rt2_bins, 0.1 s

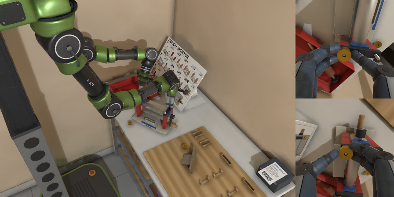R 607 -153 152, 0 1 -100, -81 -59 0, 20, tips 0 -19 144, 12 17 146, -12 18 146. L 531 5 152, 0 0 -100, -89 -46 0, 19, tips 0 20 145, 12 -17 146, -12 -17 146. Base. Camera -94 -996 1223, 39 61 -69, 84 -55 0

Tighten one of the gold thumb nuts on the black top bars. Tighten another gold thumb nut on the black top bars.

0 128 128 128 128 128 169 202 128 127 128 128 130 128 128 129 128 128 128 128 127 127 169 202 128 129 128 128 127 128 128 127 128 128 128 128
